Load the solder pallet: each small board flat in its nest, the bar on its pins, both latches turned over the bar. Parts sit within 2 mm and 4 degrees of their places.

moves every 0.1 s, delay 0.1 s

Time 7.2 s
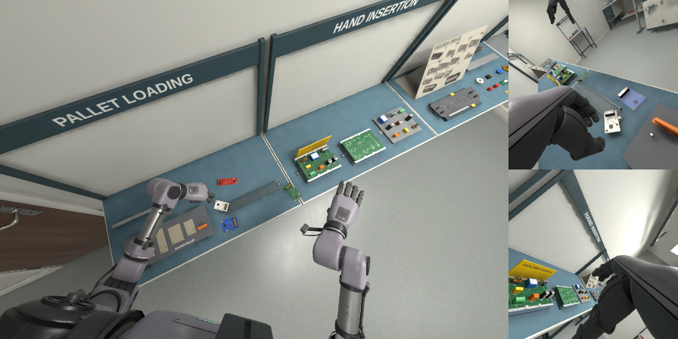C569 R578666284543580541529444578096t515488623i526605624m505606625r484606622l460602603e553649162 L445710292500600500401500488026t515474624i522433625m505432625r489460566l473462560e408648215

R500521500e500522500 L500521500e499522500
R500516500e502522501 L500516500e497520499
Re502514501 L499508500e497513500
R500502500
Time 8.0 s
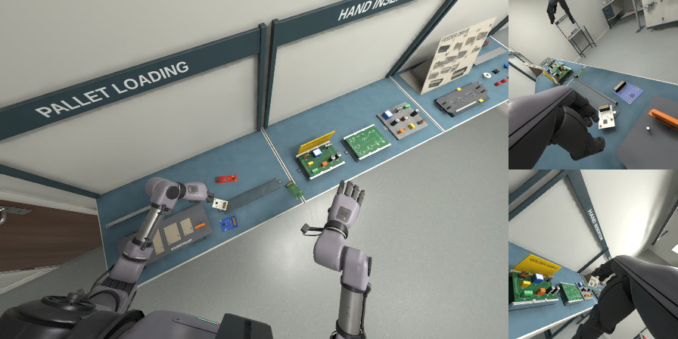C569 R573661283543580541529445578096t515488623i526605624m505606625r484606622l460602603e550646162 L441705292500600500401500488026t515474624i522433625m505432625r489460566l473462560e403645213

L507500521
L511500534500501500500
L513500542
L516500548500501500500
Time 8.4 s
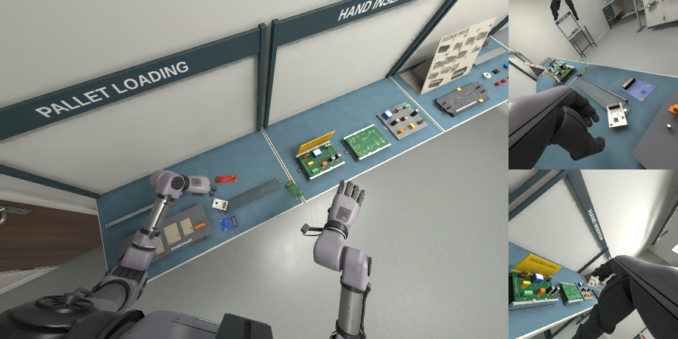C569 R573661283543580541529445578096t515488623i526605624m505606625r484606622l460602603e550646162 L444705301500600500401500489026t515474624i522433625m505432625r489460566l473462560e408647220

L516503548500501500500
L514515542501501500500
L511526533501501500500
L506529518
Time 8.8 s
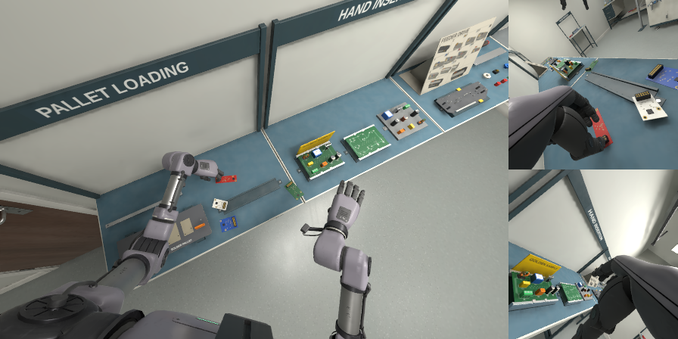C569 R578660287543580541528444578096t515488623i526605624m505606625r484606622l460602603e555645165 L455708323500600500401500490026t515474624i522433625m505432625r489460566l473462560e425647243

L502523508
L499514501
L500505500
hold
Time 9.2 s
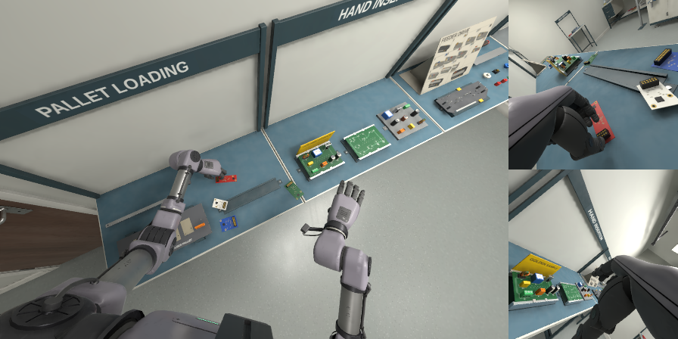C569 R573661283543580541529445578096t515488623i526605624m505606625r484606622l460602603e550646162 L451717323500600500400500491026t515474624i522433625m505432625r489460566l473462560e426646247

hold
hold
L500504500
L499509500
L500512500
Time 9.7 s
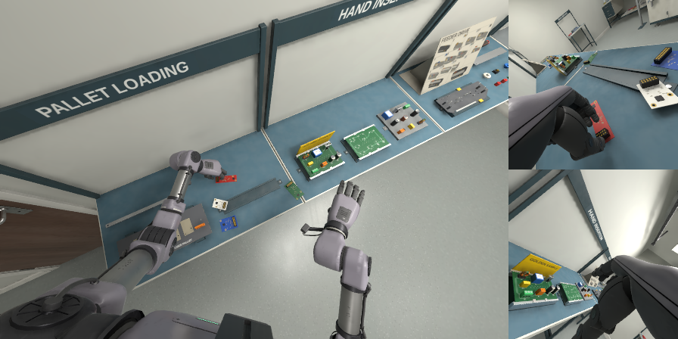C569 R574661283543580541529445578096t515488623i526605624m505606625r484606622l460602603e550646162 L451719323500600500400500491026t515474624i522433625m505432625r489460566l473462560e426646247

L500512500t500499500i500502500m500501500
L500511500t500496500i500505500m500504500
L500509500t500496500
L500505500t500496500i500505500m500504500
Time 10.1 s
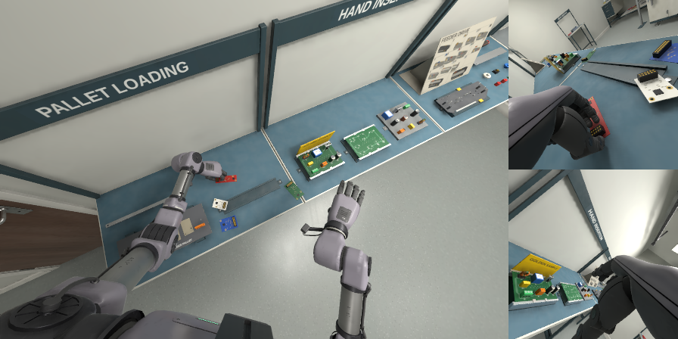C569 R573661283543580541529444578096t515488623i526605624m505606625r484606622l460602603e550646162 L451723323500600500400500491020t515471624i522437625m505436625r489460566l473462560e427646249

L500502500t500496500i500505500m500504500
Li500505500m500504500
Lt500496500i499506500m500504500
Lt500496500i499506500m500504500
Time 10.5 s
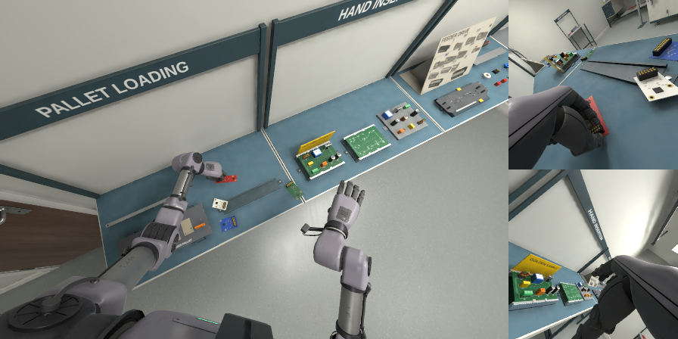C569 R573661283543580541529444578096t515488623i526605624m505606625r484606622l460602603e550646162 L451724323500600500400500491012t515468624i521441626m505440625r489460566l473462560e427646249

Lt500501500i500501499m500504500
Lm500505500
Lt501488496i499508497m500503498r500500499l500500499
Lt502476492i499513496m500506496r500500497l500500497
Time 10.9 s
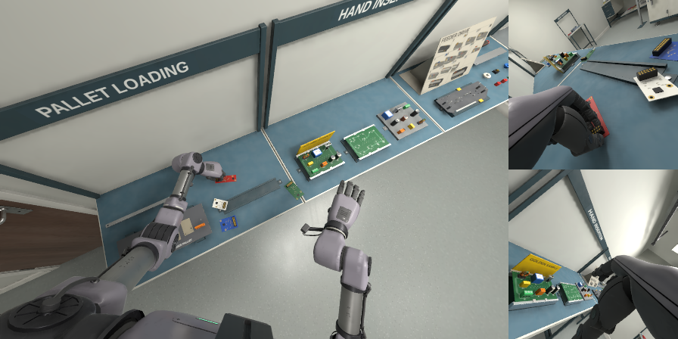C569 R573661283543580541529445578096t515488623i526605624m505606625r484606622l460602603e550646162 L451724323500600500400500491011t515469625i521443625m505444626r489460566l473462560e427646249

Lt503469487i499517494m500510494
Lt503470488r500500497l500500497
Lr500500497l500500498
L500499500r500500497l500500498
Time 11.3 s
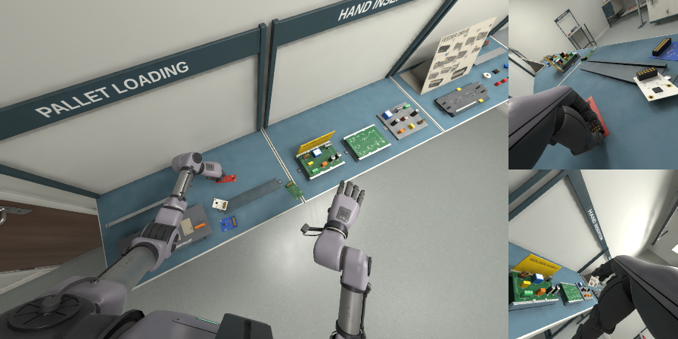C569 R573661283543580541529445578096t515488623i526605624m505606625r484606622l460602603e550646162 L451724323500600500400500490007t515466624i521444626m505444624r489460563l473462556e427646249

L500490500i499517493r500500497l500500498
L500479499
L497465497500502500500t504472488r500499497l500499498
L491457492499505500500
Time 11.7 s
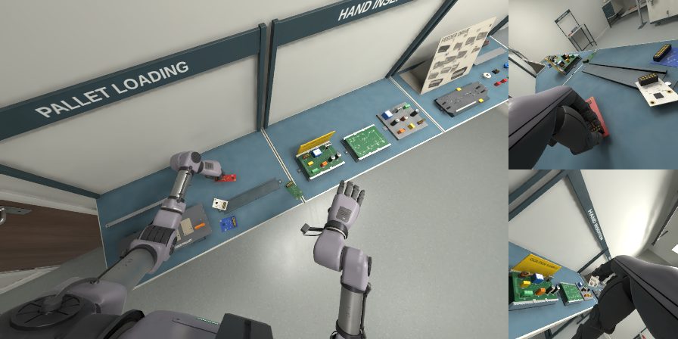C569 R573661283543580541529445578096t515488623i526605624m505606625r484606622l460602603e550646162 L451718323500600501400500491007t514466624i521444626m505443625r489460559l473462554e426646247

L479464480499511500500
L468478468500517500500t505472488r500499498l500499498
L460492460500521500500
L458498459499523499500
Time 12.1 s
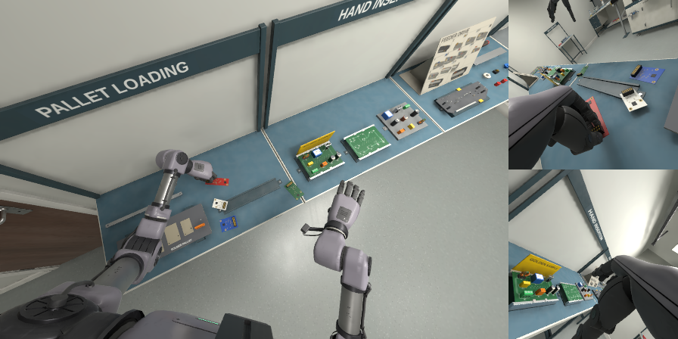C569 R578660287543580541528445578096t515488623i526605624m505606625r484606622l460602603e556645165 L446704317500600501400499508007t515466624i521444626m505443625r488458556l472461552e421645244

L458500460499523499500
L457500460499523500500
L458500460499523500500
L458500460499523500500
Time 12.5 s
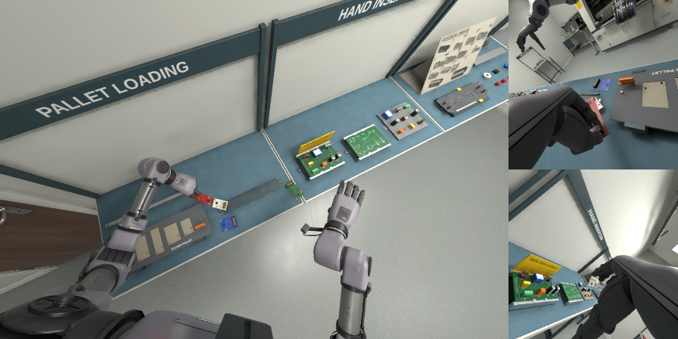C569 R574661283543580541529445578096t515488623i526605624m505606625r484606622l460602603e551646162 L424705297500600501408500539007t515466624i521444626m505443625r488458556l472460551e400642232

L459500460500522499500
L459501459500522500500
L459500460500522500500
L459500461499522500500i498518492r500499500l500499500
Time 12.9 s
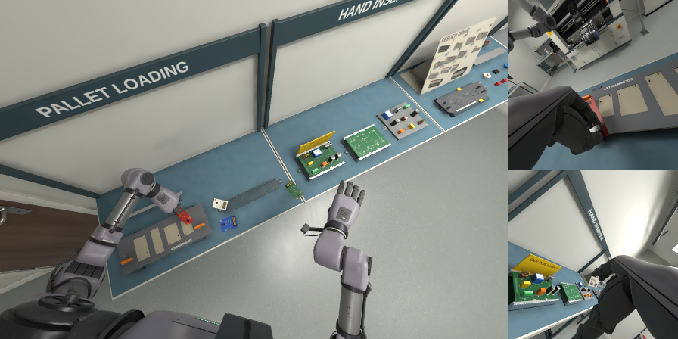C569 R573661283543580541529445578096t515488623i526605624m505606625r484606622l460602603e551646162 L407705280500600501425500566007t515466624i521444626m505443625r488458556l472460551e385635224

L458500460499522500500
L460502461499521500500
L464510464500519500500
L471518472500516500500
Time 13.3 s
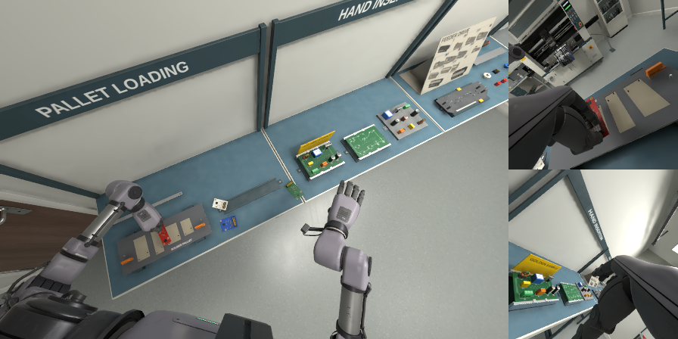C569 R573661283543580541529445578096t515488623i526605624m505606625r484606622l460602603e551646162 L391706264501600500448500586007t515466624i521444626m505443625r488457556l472459551e374625217

L483523483500510500500
L493522493
L499514499
hold
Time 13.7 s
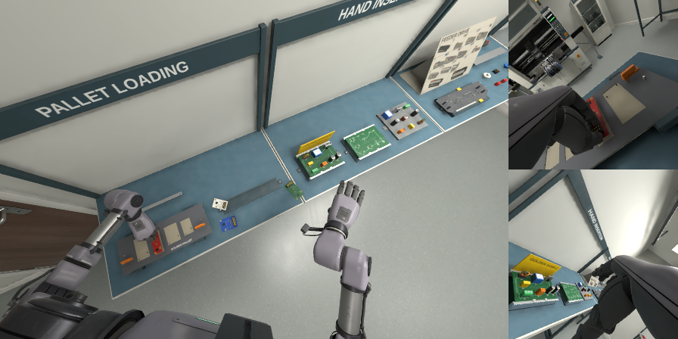C569 R574661283543580541529444578096t515488623i526605624m505606625r484606622l460602603e550646162 L384715258502600500459500591007t515466624i521444626m505443625r488457556l472459551e377628213

hold
hold
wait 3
L501501501498499501500
L501502501497498502500
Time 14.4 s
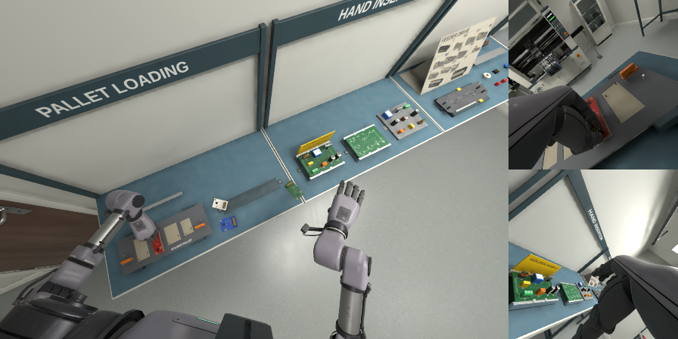C569 R573661283543580541529445578096t515488623i526605624m505606625r484606622l460602603e550646162 L384715258501600500459500591007t515466624i521444626m505443625r488457556l472459551e377628213

L501502502497498503500
L499501501497499502500t505472488i498519491m500510495
L499502501
L500504500
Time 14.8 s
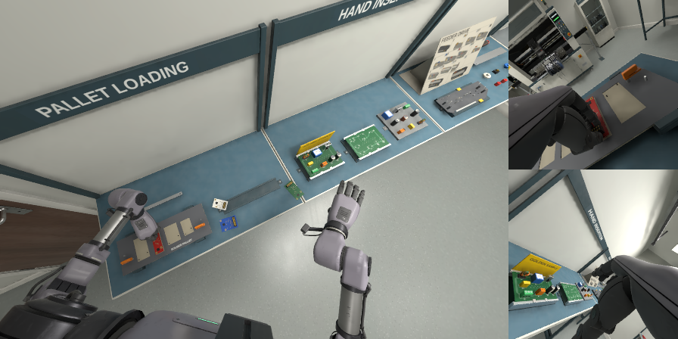C569 R573661283543580541529445578096t515488623i526605624m505606625r484606622l460602603e550646162 L384715259498600496457503590007t515466624i521444626m505443625r488457556l472459551e380630214

L501505500
L500505500
hold
hold
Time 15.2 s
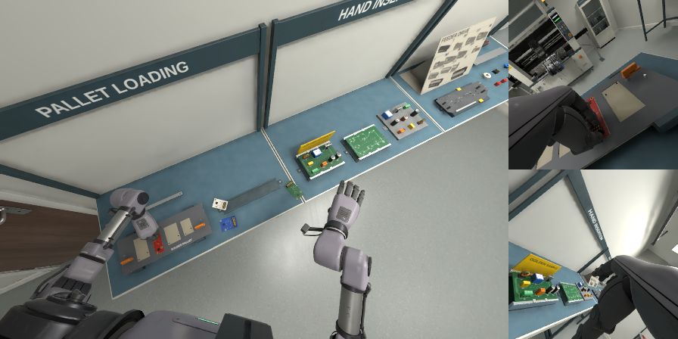C569 R573661283543580541529445578096t515488623i526605624m505606625r484606622l460602603e550646162 L384717259498600495457503590007t515466624i521444626m505443625r488457556l472459551e381632215

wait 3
L499501499500499501500
L499502499500498501500
hold
Lt506472488m500509496
